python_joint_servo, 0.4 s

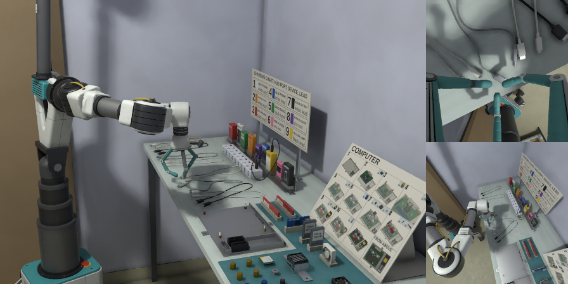R joints 110 82 -120 138 80 -79 -134, 402 -347 18, 0 0 -100, -98 -18 0, 23, tips 0 -18 168, 15 9 167, -15 9 167. Torso joints 293. Base. Camera -619 -1906 796, 57 76 -31, 80 -60 1
arm.servo_j([1.925, 1.431, -2.095, 2.413, 1.402, -1.375, -2.338])
arm.gripper.move(0.023)
arm.move_thumb(0.000, -0.018, 0.168)
arm.move_index(0.015, 0.009, 0.167)
arm.move_middle(-0.015, 0.009, 0.167)
torso.move(0.293)
base.move(0.000, 0.000, 0.000)

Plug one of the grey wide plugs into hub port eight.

arm.servo_j([1.881, 1.388, -2.098, 2.358, 1.379, -1.322, -2.646])
arm.move_thumb(0.000, -0.018, 0.167)
arm.move_index(0.016, 0.009, 0.167)
